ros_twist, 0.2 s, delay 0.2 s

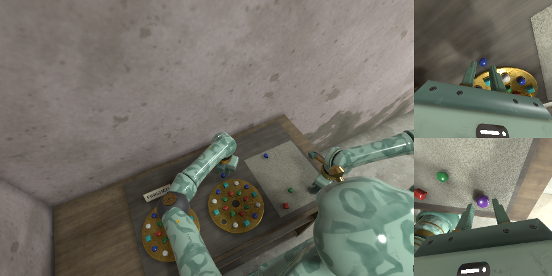R 322 -284 53, 1 1 -100, 37 -93 0, 42. L 547 31 53, 0 1 -100, -70 -72 -1, 30. Base. Camera 130 231 928, 57 -19 -80, -40 -91 -6

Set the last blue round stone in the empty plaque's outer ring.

right_twist: {linear: {x: 0.000, y: 0.000, z: 0.000}, angular: {x: 0.00, y: 0.00, z: 0.00}}
right_gripper: {position: 0.042}
left_twist: {linear: {x: 0.003, y: -0.002, z: -0.032}, angular: {x: 0.00, y: 0.00, z: 0.00}}
left_gripper: {position: 0.030}
cmd_vel: {linear: {x: 0.000, y: 0.000}, angular: {z: 0.00}}
